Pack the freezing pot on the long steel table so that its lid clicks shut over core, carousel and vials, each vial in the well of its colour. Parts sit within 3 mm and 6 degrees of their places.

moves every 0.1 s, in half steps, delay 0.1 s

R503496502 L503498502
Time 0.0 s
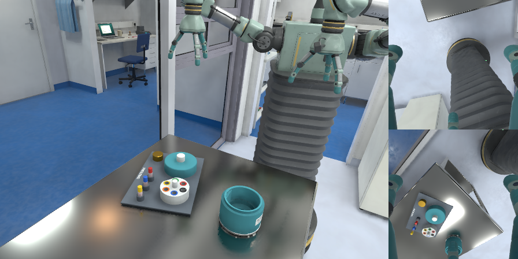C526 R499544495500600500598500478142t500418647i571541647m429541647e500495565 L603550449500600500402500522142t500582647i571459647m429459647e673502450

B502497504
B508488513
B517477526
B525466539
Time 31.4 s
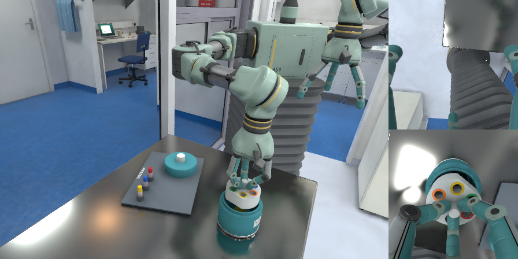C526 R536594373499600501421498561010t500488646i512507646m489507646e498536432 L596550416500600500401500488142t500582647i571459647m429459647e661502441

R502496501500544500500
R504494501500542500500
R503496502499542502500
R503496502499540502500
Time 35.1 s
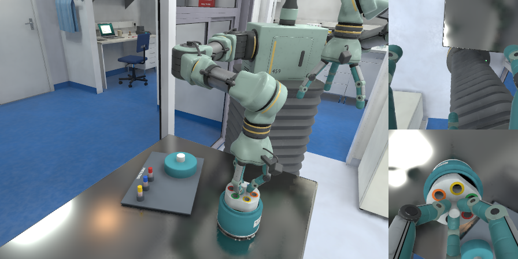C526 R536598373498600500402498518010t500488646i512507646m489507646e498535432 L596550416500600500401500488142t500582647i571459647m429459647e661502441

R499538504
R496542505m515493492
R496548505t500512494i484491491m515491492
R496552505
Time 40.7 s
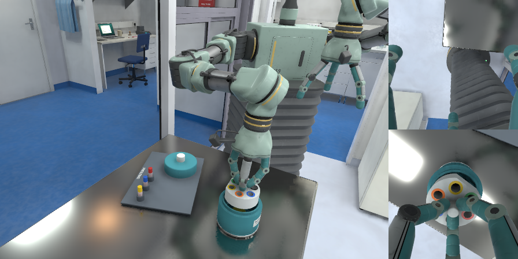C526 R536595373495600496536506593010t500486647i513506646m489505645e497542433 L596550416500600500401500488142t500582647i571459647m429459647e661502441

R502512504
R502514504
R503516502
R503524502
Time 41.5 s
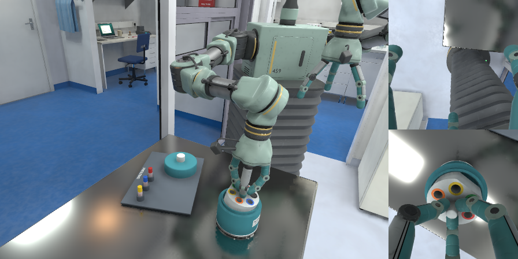C526 R537600373495600494536507593010t500486646i512505644m489505645e498545433 L596550417500600500401500488142t500582647i571459647m429459647e661502441

R496552505
hold
hold
hold
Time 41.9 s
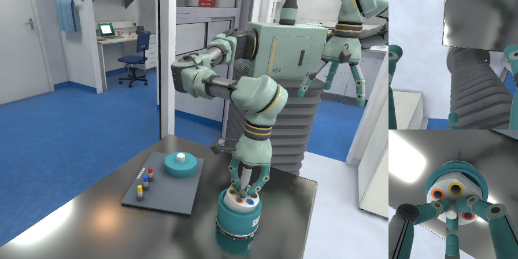C526 R537600373495600493537509593010t500486646i512505643m489505645e498546433 L597550417500600500401500488142t500582647i571459647m429459647e661502441

hold
hold
R495534506
R495518506
R495506506
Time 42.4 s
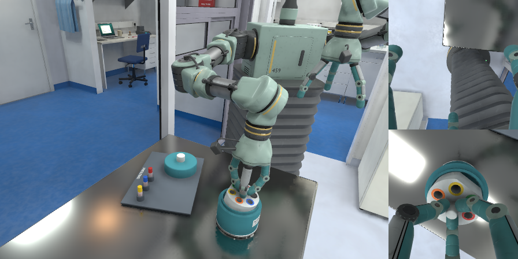C526 R537600373494600494537508593010t500486646i512505643m489505645e499545432 L596550417500600500401500488142t500582647i571459647m429459647e661502441

R495492506
R495482506
R496474505
R498468506
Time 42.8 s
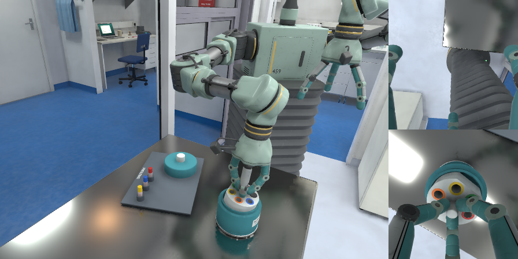C526 R536598373495600496537506593011t500486646i512506645m489505646e498543433 L596550416500600500401500488142t500582647i571459647m429459647e661502441

R501468506i483492491
R502476504
R503486502
hold
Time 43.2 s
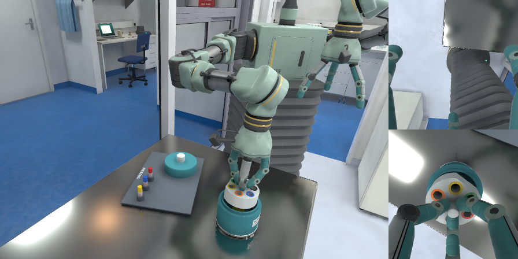C526 R536594373495600495537506593010t500486646i512506646m489505646e497541433 L596550416500600500401500488142t500582647i571459647m429459647e661502441

R503496502i483491489
hold
hold
hold
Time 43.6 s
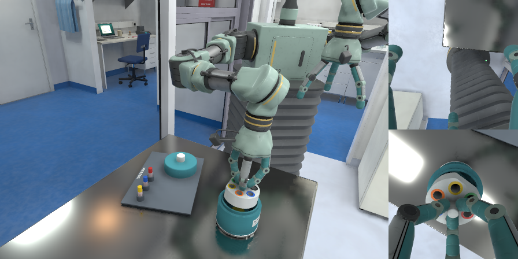C526 R536594373495600495537506593010t500486646i512505646m489505646e497541433 L596550416500600500401500488142t500582647i571459647m429459647e661502441

hold
R500498503502500491500
R498502503504500485500
R498504503
R498506503
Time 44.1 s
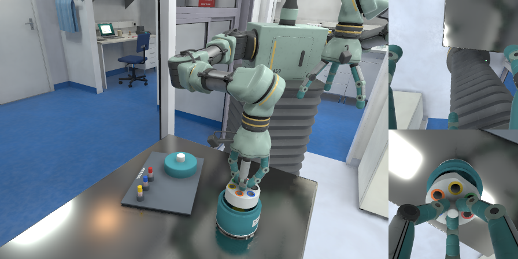C526 R536595373500600497537503593010t500486646i512505646m489505646e496542433 L596550416500600500401500488142t500582647i571459647m429459647e661502441

R502506504
R502508504
R502508504
R502510504
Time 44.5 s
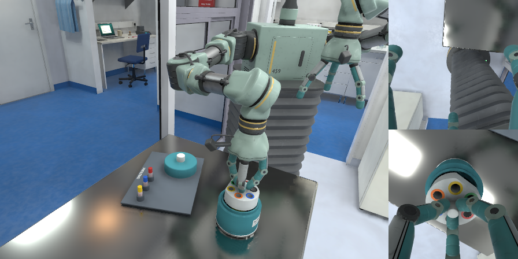C526 R536596373501600497537502593010t500486646i512505646m489505646e496543434 L596550416500600500401500488142t500582647i571459647m429459647e661502441

R502508504
R503508502
R503508502t500512495i482491489m514493492
R505506504500500500500
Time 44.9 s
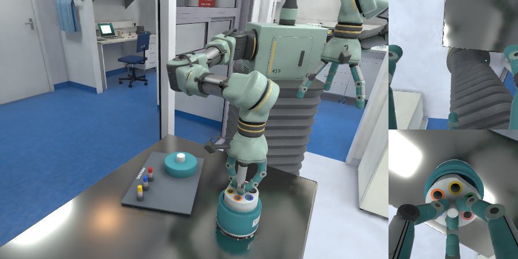C526 R535598373501600497537502593010t500486646i513505646m489505645e496544434 L596550416500600500401500488142t500582647i571459647m429459647e661502441

hold
hold
hold
hold
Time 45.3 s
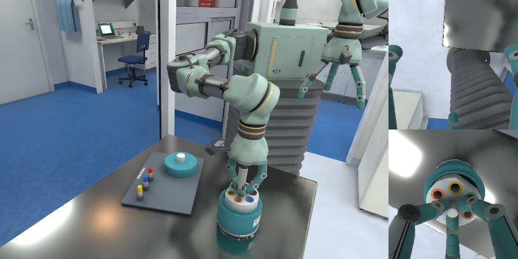C526 R536599373501600497537502593010t500486647i512505646m489505646e496545434 L596550416500600500401500488142t500582647i571459647m429459647e661502441

hold
hold
R503500505496504502500
R505506507492506504500t500513494i481491488
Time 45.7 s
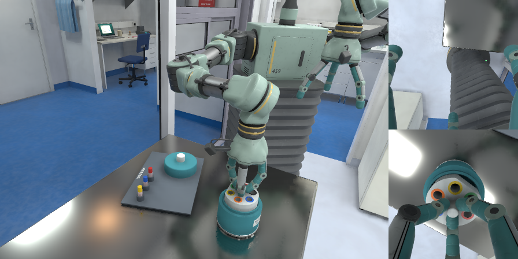C526 R536599373501600497537503593010t500486647i512505646m489505646e496545434 L596550416500600500401500488142t500582647i571459647m429459647e661502441

R505514507492504504500
R502522504
R502526504497500500500
R502528504
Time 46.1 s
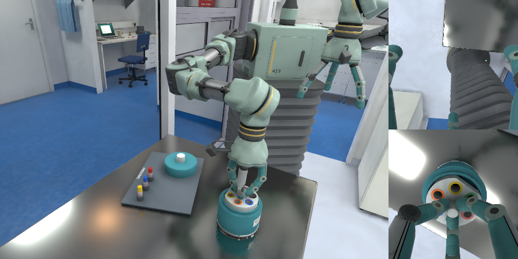C526 R536602373499600493539507592010t500486647i512505646m489505646e495547435 L596550416500600500401500488142t500582647i571459647m429459647e661502441

R503524502
R503518502
hold
hold
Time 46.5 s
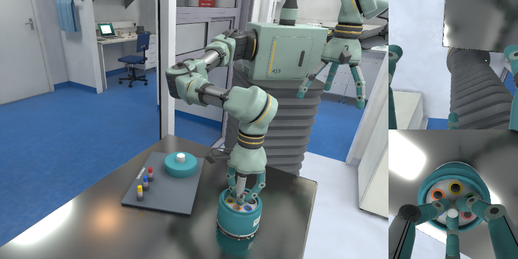C526 R536607373500600493539507592010t500486647i512505646m489505646e495550435 L596550416500600500401500488142t500582647i571459647m429459647e661502441

R500498503
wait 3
Rt500509495i485493491m510494494
Rt500503498i495497497m504498498
Rt500499500i501500500m499500500
Rt500498500i502501500m499501500
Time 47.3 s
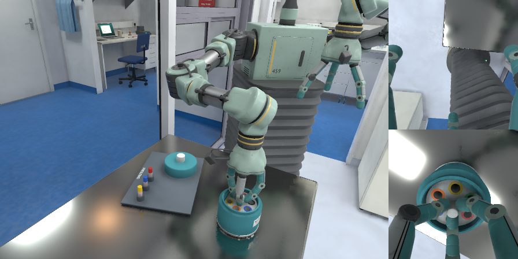C526 R536607373500600493539507592013t500485647i513506646m488506646e495550435 L596550416500600500401500488142t500582647i571459647m429459647e661502441

Rt500497500i503502500m498502500
Rt500496500i503502500m497502500
Rt500495500i504503500m495504500
Ri502503501
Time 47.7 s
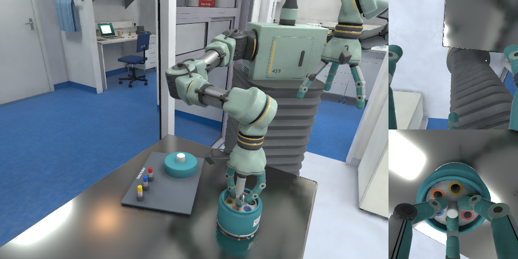C526 R536607373500600493539507592021t500480647i516508646m485508646e495550435 L596550416500600500401500488142t500582647i571459647m429459647e661502441

Ri502503501
Ri502503501
hold
Ri502502501
Ri502502501
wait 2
R502476504t500493499i509506501m494504500
R496456505i511507501
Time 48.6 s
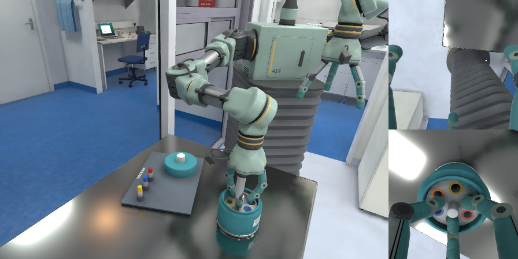C526 R536607373500600493539507592026t500479647i518510646m482510646e495550435 L596550416500600500401500488142t500582647i571459647m429459647e661502441

R467442509500500500500t500495500i508504500
R432446518503500500500i501500500
R396458525
R378472528503500500500m499500500
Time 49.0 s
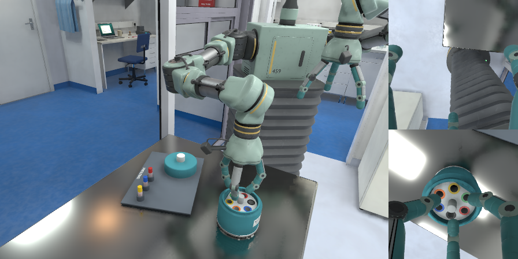C526 R529598375500600493539506592042t500472647i527516647m476514646e488544439 L596550416500600500401500488142t500582647i571459647m429459647e661502441

R368484531504500501500i499499500
R367492529504500501500
R367494529506500499500
R367498529
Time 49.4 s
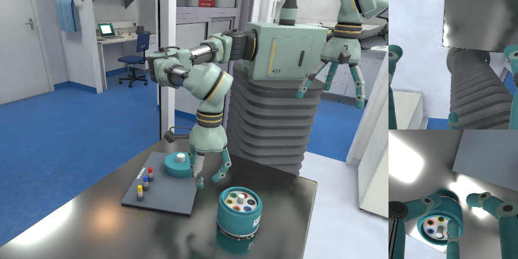C526 R509596379500600495539504592041t500472647i525515647m475514646e479542446 L596550416500600500401500488142t500582647i571459647m429459647e661502441

R367502529503500500500
R370508529504500501500
R379518527
R394526523
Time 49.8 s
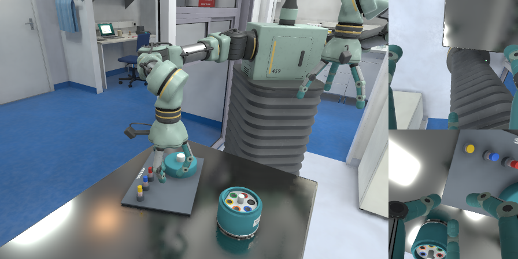C526 R483597385500600498539501592041t500472647i525515647m475514646e469540456 L596550416500600500401500488142t500582647i571459647m429459647e661502441

R421536519502500501500
R448540514502500501500
R474530510
R491516505
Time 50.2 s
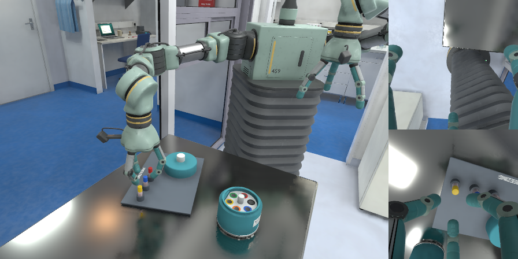C526 R469604387500600500539500592041t500472647i525514647m475514646e467542459 L596550416500600500401500488142t500582647i571459647m429459647e661502441

R500502503
hold
hold
hold
R503508502t500504500i496498500m503498500
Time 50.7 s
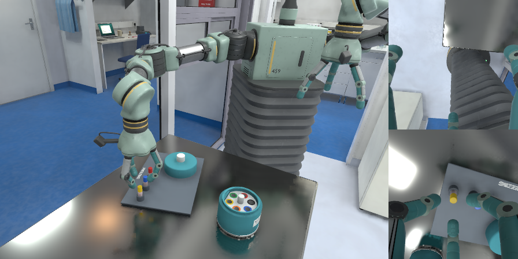C526 R468605388500600500539500592041t500472647i525514647m475514646e467542459 L596550416500600500401500488142t500582647i571459647m429459647e661502441

R503520502t500505500i495497500m504498500
R502530504t500505500i495497500m504498500
R502530504502500501500t500505500i495497500m504498500
R502524504t500505500i495497500m504498500
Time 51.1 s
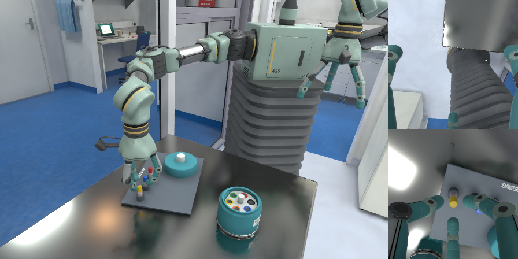C526 R468609388500600500539500592031t500477647i520512647m479512646e467544459 L596550416500600500401500488142t500582647i571459647m429459647e661502441

R503516502t500505500i495497500m504498500
Rt500505500i495497499m504498500
Rt500505500i495497499m504498500
Rt500505500i495497500m504498500
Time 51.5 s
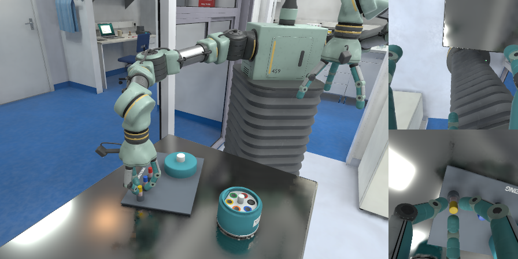C526 R468613388499600501539500592019t500484647i515508647m484510646e468546458 L596550416500600500401500488142t500582647i571459647m429459647e661502441

Rt500505500i496498500m504498500
R502496504t500505500i496498500m504498500
Rt500505500i495497500m504497500
Rt500502498i497498498m503498498
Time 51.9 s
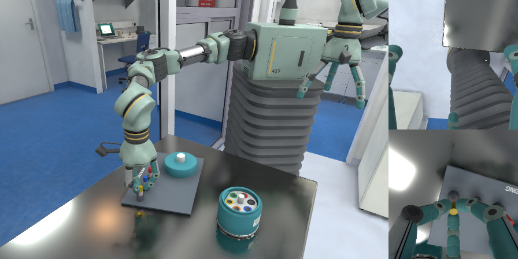C526 R468613388499600501539500592010t500489647i511506647m487508647e468546458 L596550416500600500401500488142t500582647i571459647m429459647e661502441

Rt500505496i493495495m507496495
R503488502t500508495i489493492m511494493
R503478502i489494493
R503462502
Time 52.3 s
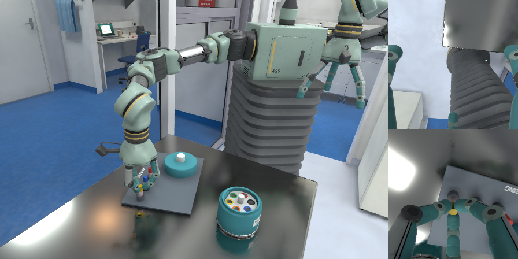C526 R468612388500600501539500592008t500489646i510505646m488507646e468545458 L596550416500600500401500488142t500582647i571459647m429459647e661502441

R502456504i490495494
R502462504
R502476504
R502488504
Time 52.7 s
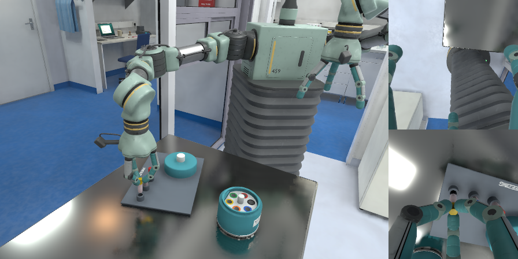C526 R468606388499600500539500592008t500489646i510505646m488507646e467543459 L596550416500600500401500488142t500582647i571459647m429459647e661502441

R502494501
hold
hold
hold
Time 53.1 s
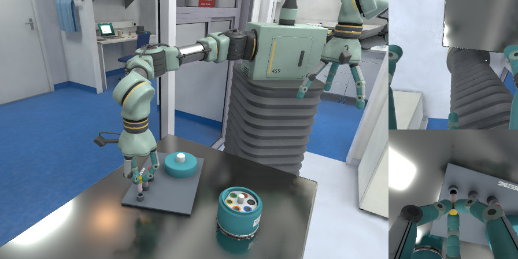C526 R468605388500600501539500592008t500489646i510505646m488507646e467542458 L596550416500600500401500488142t500582647i571459647m429459647e661502441

R506470502
R514446501
R535424495498488499500
R562422490500474497500
R589432481501464498500
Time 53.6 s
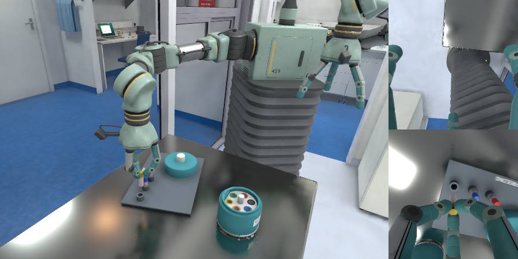C526 R470599387500600500538500593008t500489646i510505646m488507646e467539458 L596550416500600500401500488142t500582647i571459647m429459647e661502441

R607450478501460498500
R617468475501460498500
R621480476501460498500
R622490475501460498500
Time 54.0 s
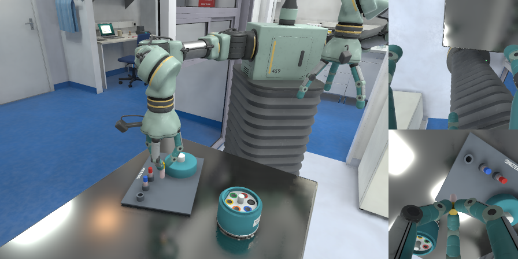C526 R487589383501600501516499599008t500489646i510505646m488507646e472535452 L596550416500600500401500488142t500582647i571459647m429459647e661502441

R622494475500460497500m509493495
R622500475500460497500
R620504475500460497500
R610510478501460498500
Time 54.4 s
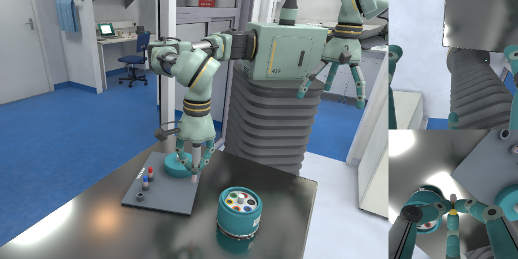C526 R510589377502600502489499599008t500489646i509505646m488507646e484535441 L596550416500600500401500488142t500582647i571459647m429459647e661502441

R596516482501462498500
R574522487501470498500
R553526491500478497500
R529520495
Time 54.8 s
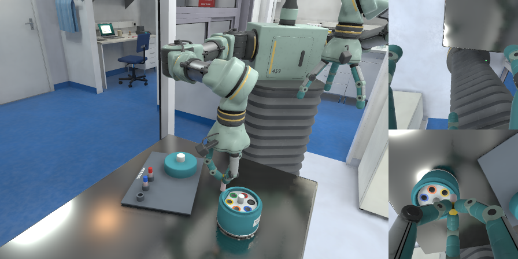C526 R525592374502600503469498595008t500489646i509505646m488507646e492535436 L596550416500600500401500488142t500582647i571459647m429459647e661502441

R514512501498494499500
hold
R502498504
hold
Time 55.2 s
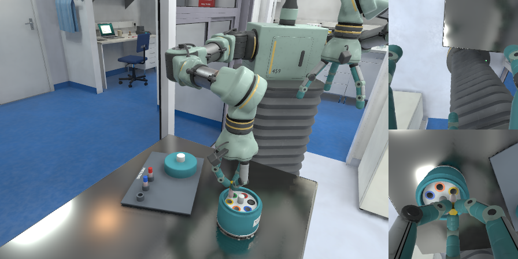C526 R529595373503600503464498593008t500489646i509505646m488507646e494537434 L596550416500600500401500488142t500582647i571459647m429459647e661502441

Rt500508496i490495495m510495495
hold
R500498503
R500506503
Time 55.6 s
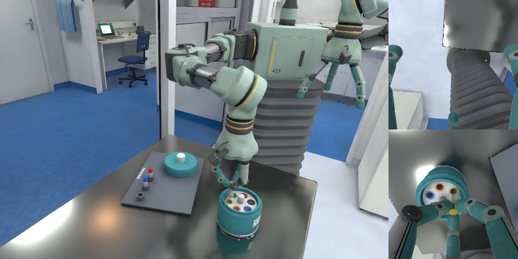C526 R529595373503600503464499593008t500489646i510505646m488507646e494537434 L596550416500600500401500488142t500582647i571459647m429459647e661502441

R500514500502500501500
R502518501
R502516501
R502516504
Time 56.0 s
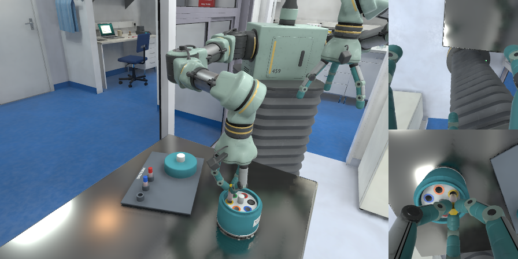C526 R528597373502600503464498593008t500489646i509505646m488507646e495538434 L596550416500600500401500488142t500582647i571459647m429459647e661502441

R502518504
R502520504
R502520504
R503516502
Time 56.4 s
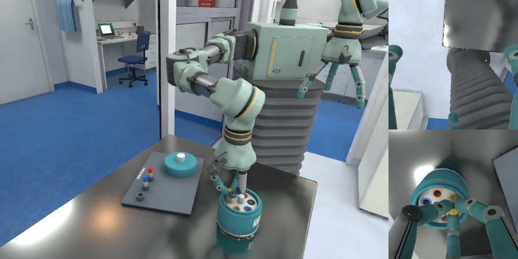C526 R528602373502600504464498593008t500489646i509505646m488507646e495541434 L596550416500600500401500488142t500582647i571459647m429459647e661502441

R503512502
hold
hold
R502498504
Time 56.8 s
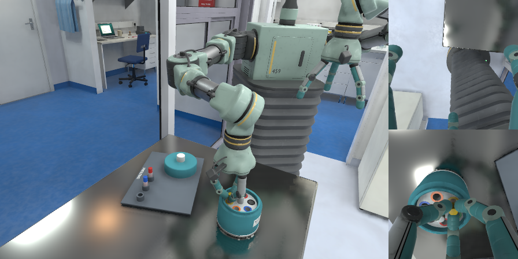C526 R528604373502600503464498593008t500489646i509505646m488507646e495542434 L596550416500600500401500488142t500582647i571459647m429459647e661502441

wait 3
Rt500506497i492496496m507495496
Rt500502499i497499499m503498499
Rt500499500i501500500m499500500
Rt500498500i502501500m498501500
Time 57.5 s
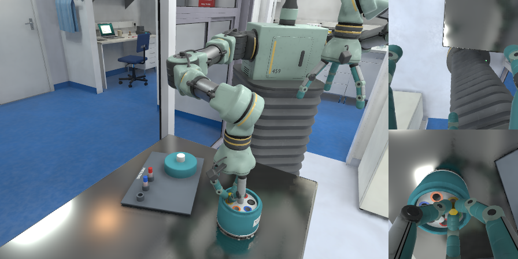C526 R528604373502600503464498593009t500489646i510506647m487507646e495542434 L596550416500600500401500488142t500582647i571459647m429459647e661502441

Rt500497500i503502500m497502500
Rt500496500i503502500m497502500
Rt500494500i505503500m497502500
Rm499501500
